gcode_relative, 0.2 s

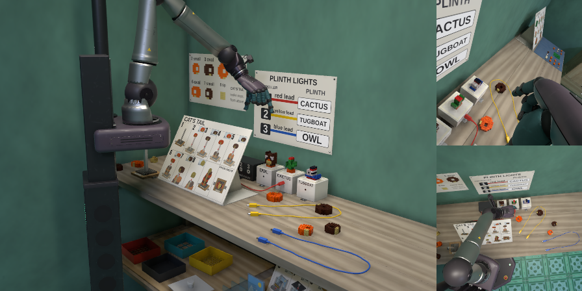R 494 -35 338, 15 9 -98, 53 -85 0, 72, tips 15 -13 123, 15 106 124, 6 43 74, -10 40 66, -21 39 59. Base. Camera -150 -1566 602, 29 93 -24, 95 -30 0

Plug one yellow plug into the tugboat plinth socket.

G91 G1 X1.3 Y-2.5 Z-0.6 A0.1 B0.1 C0.0 S72.0
M100 (base) 18.8 -43.9 0.0
